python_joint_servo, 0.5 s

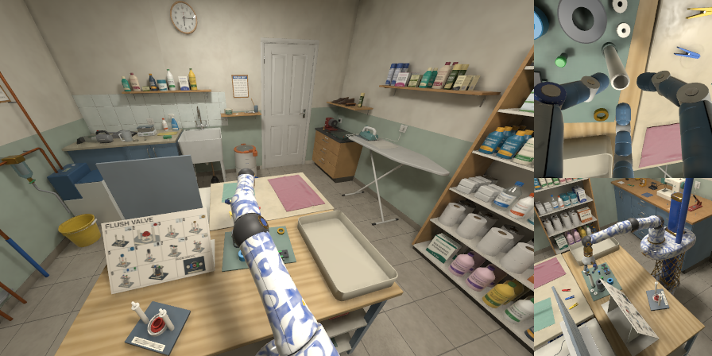R joints -20 64 -46 45 44 72 14, 735 51 997, 19 2 -98, 88 -44 16, 34, tips 0 -25 147, 22 13 147, -21 13 147. Torso joints 575. Base. Camera 27 128 1624, 83 -22 -51, -25 -97 0
arm.servo_j([-0.352, 1.117, -0.802, 0.790, 0.768, 1.248, 0.252])
arm.gripper.move(0.034)
arm.move_thumb(0.000, -0.025, 0.147)
arm.move_index(0.022, 0.013, 0.147)
arm.move_middle(-0.021, 0.013, 0.147)
torso.move(0.575)
base.move(0.000, 0.000, 0.000)

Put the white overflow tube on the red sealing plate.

arm.servo_j([-0.363, 1.172, -0.821, 0.821, 0.822, 1.191, 0.223])
arm.move_thumb(0.000, -0.024, 0.146)
arm.move_middle(-0.022, 0.013, 0.147)
